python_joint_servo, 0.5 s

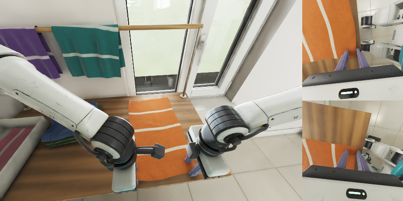R joints 115 38 -126 136 -91 60 -5, 299 -142 14, 1 4 -100, -99 -12 -1, 33. L joints 114 18 -120 133 -89 57 26, 272 59 14, 2 -4 -100, -99 -12 -1, 33. Torso joints 271. Base. Head 0 42. Camera 153 0 467, 74 0 -67, 0 -100 0
right.servo_j([2.007, 0.661, -2.204, 2.373, -1.584, 1.043, -0.087])
right.gripper.move(0.033)
left.servo_j([1.985, 0.313, -2.098, 2.320, -1.562, 0.990, 0.461])
left.gripper.move(0.033)
torso.move(0.271)
base.move(0.000, 0.000, 0.000)
head.move(0.000, 0.734)

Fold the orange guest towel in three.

right.servo_j([2.001, 0.667, -2.205, 2.363, -1.579, 1.039, -0.102])
right.gripper.move(0.021)
left.servo_j([1.980, 0.311, -2.101, 2.313, -1.561, 0.990, 0.455])
left.gripper.move(0.023)
head.move(-0.002, 0.733)
